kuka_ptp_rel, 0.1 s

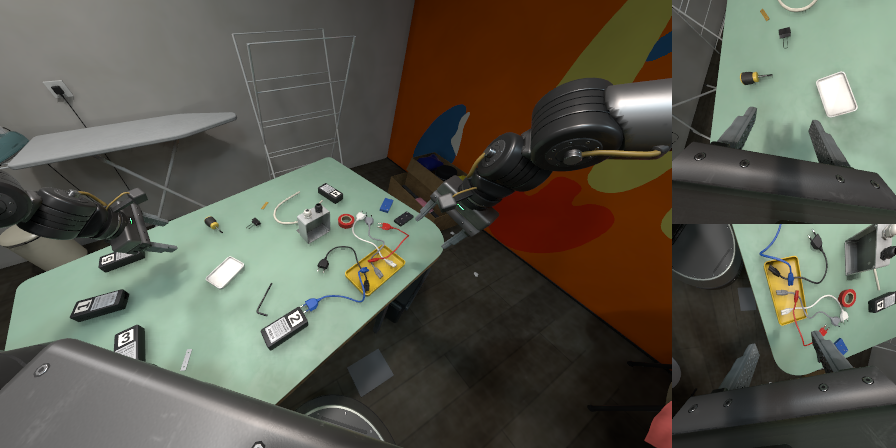R joints 121 26 -118 111 -49 14 -145, 524 -117 229, 14 28 -95, 57 76 31, 74. L joints 122 103 -113 122 -69 -8 -120, 401 553 161, 53 -6 -85, -64 -68 -35, 74. Torso joints 764. Base. Head 14 46. Camera 128 18 611, 68 17 -72, 24 -97 0

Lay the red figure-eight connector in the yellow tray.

R: PTP_REL {A1 -0.01, A2 0.20, A3 -0.06, A4 0.06, A5 0.02, A6 -0.03, A7 -0.15}
L: PTP_REL {A1 0.03, A2 -0.01, A3 0.10, A4 0.21, A5 -0.14, A6 -0.06, A7 0.20}
